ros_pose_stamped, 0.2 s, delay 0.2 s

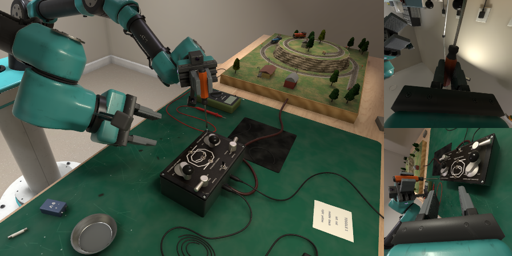R 927 -160 149, 56 66 -50, 25 -71 -66, 44. L 963 0 191, 64 -77 1, 76 63 13, 17. Camera 1196 -489 465, -37 71 -60, 87 49 4
right_pose: {position: {x: 0.9266, y: -0.1601, z: 0.1488}, orientation: {x: -0.866, y: -0.002, z: -0.323, w: 0.382}}
right_gripper: {position: 0.0443}
left_pose: {position: {x: 0.9632, y: -0.0002, z: 0.1913}, orientation: {x: 0.339, y: 0.617, z: -0.261, w: 0.661}}
left_gripper: {position: 0.0171}

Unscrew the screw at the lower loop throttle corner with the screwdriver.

right_pose: {position: {x: 0.9266, y: -0.1600, z: 0.1488}, orientation: {x: -0.865, y: -0.002, z: -0.323, w: 0.383}}
left_pose: {position: {x: 0.9618, y: 0.0003, z: 0.1892}, orientation: {x: 0.411, y: 0.582, z: -0.309, w: 0.630}}
left_gripper: {position: 0.0000}
